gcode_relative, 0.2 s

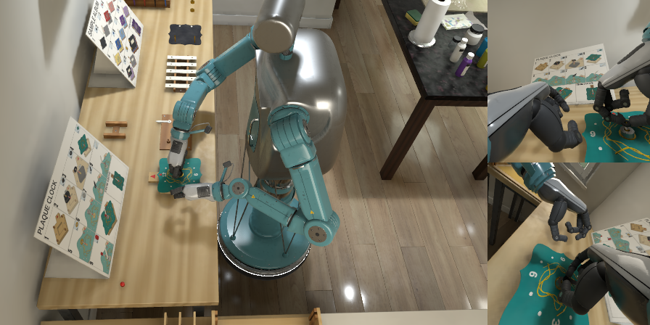R 394 127 42, 0 0 -100, 35 94 0, 3, tips 18 33 107, 20 57 108, 7 45 62. L 388 223 61, 58 -40 -71, -80 -44 -41, 12, tips 18 -28 107, 18 -66 108, 6 -43 74. Base. Camera 313 1066 1333, -9 -60 -79, -100 4 8

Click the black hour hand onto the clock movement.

T1 G91 G1 X0.1 Y-0.1 Z-2.5 A0.0 B0.0 C0.0 S0.0
T2 G91 G1 X0.0 Y0.0 Z0.0 A0.0 B0.0 C0.0 S11.8
